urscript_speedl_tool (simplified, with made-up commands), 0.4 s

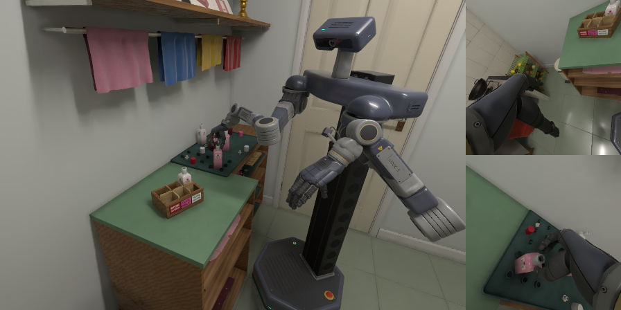R -63 530 1174, 0 100 0, -87 0 49, 38, tips 15 20 125, 24 73 126, 6 73 125, -10 40 66, -21 39 60. L 238 414 558, 0 100 0, 96 0 28, 96, tips 15 12 123, 21 -106 124, 4 -106 125, -13 -107 122, -28 -104 102. Base. Camera 678, 2 45 89, 100 -4 0

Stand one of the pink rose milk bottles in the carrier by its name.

right: speedl(in_tool([0.000, -0.001, 0.026, 0.00, 0.00, 0.00]), a=5)
right: rq_move(154)
right: set_thumb([0.000, 0.000, 0.000])
right: set_index([0.000, 0.000, 0.000])
right: set_middle([0.000, 0.000, 0.000])
right: set_ring([0.000, 0.000, 0.000])
right: set_little([0.000, 0.000, 0.000])
left: speedl(in_tool([0.000, 0.000, 0.000, 0.00, 0.00, 0.00]), a=5)
left: rq_move(0)
left: set_thumb([0.000, 0.000, 0.000])
left: set_index([0.000, 0.000, 0.000])
left: set_middle([0.000, 0.000, 0.000])
left: set_ring([0.000, 0.000, 0.000])
left: set_little([0.000, 0.000, 0.000])
set_base([0.000, 0.000, 0.000])
